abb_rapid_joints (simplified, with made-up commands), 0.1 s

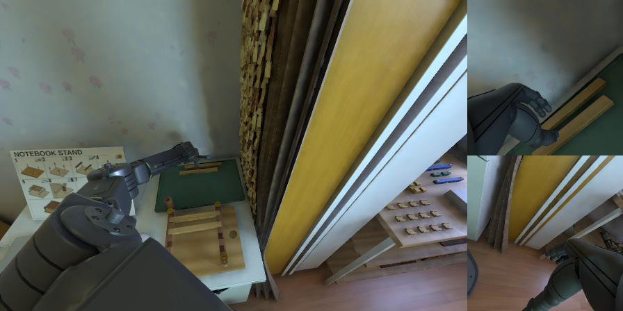R joints -25 38 -33 86 -10 -17 42, 223 -260 633, -9 -3 -100, 95 29 -10, 81, tips 13 -10 103, 18 89 104, 3 90 105, -11 90 102, -24 88 86. L joints 25 55 -40 62 27 -42 63, 521 559 827, 4 3 -100, -72 -69 -5, 27, tips 12 -20 104, 20 -59 106, 5 -59 105, -9 -34 56, -18 -33 50. Torso joints 821. Base. Head 35 45. Camera 118 48 1494, 58 41 -70, 58 -81 0
T_ROB_R: MoveAbsJ [-24.6,38.3,-33.2,85.7,-9.9,-16.5,42.4], v10, fine, tool0;
T_ROB_R: g_MoveTo 80.6;
T_ROB_R: Set_thumb [12.5,-10.4,103.3];
T_ROB_R: Set_index [17.7,89.0,104.3];
T_ROB_R: Set_middle [3.3,89.6,105.3];
T_ROB_R: Set_ring [-10.5,89.9,102.2];
T_ROB_R: Set_little [-23.6,87.9,85.7];
T_ROB_L: MoveAbsJ [25.1,55.3,-39.7,62.4,27.4,-42.2,63.0], v10, fine, tool0;
T_ROB_L: g_MoveTo 27.1;
T_ROB_L: Set_thumb [12.2,-19.7,104.4];
T_ROB_L: Set_index [19.8,-59.4,105.7];
T_ROB_L: Set_middle [5.3,-59.3,105.2];
T_ROB_L: Set_ring [-8.5,-34.0,55.6];
T_ROB_L: Set_little [-17.6,-32.8,49.9];
Set_torso [821.2];
Set_base [0.0,0.0,0.0];
Set_head [35.5,44.6];

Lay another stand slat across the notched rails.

T_ROB_L: MoveAbsJ [26.6,49.2,-40.7,52.0,24.7,-36.2,61.8], v500, fine, tool0;
T_ROB_L: g_MoveTo 27.4;
T_ROB_L: Set_thumb [12.5,-19.3,104.4];
T_ROB_L: Set_index [19.3,-58.9,105.7];
T_ROB_L: Set_middle [5.4,-59.8,105.6];
T_ROB_L: Set_ring [-8.6,-34.1,55.8];
T_ROB_L: Set_little [-17.4,-32.6,49.3];
Set_base [0.0,0.2,0.0];
Set_head [35.3,44.6];
